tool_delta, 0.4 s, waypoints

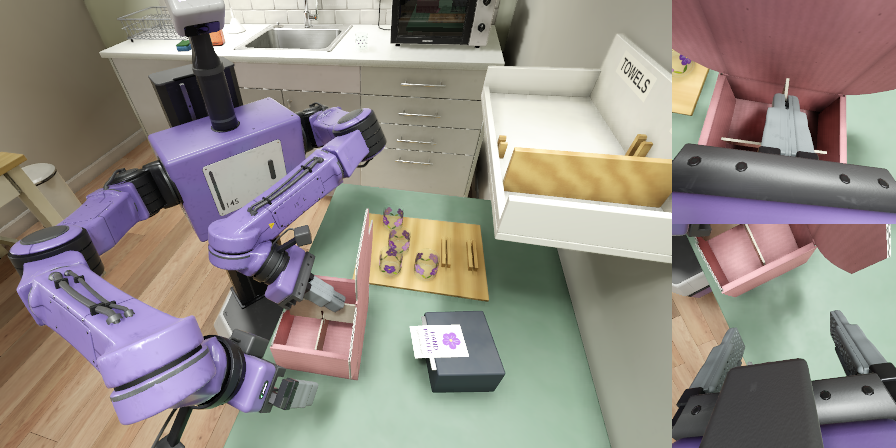R -108 470 197, 29 90 31, 89 -14 -44, 94. L -30 520 353, 75 64 -14, -18 0 -98, 2. Base. Camera 1418, -4 68 73, 100 6 0

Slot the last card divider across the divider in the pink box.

R500500500500500500500 L465500529500500501498
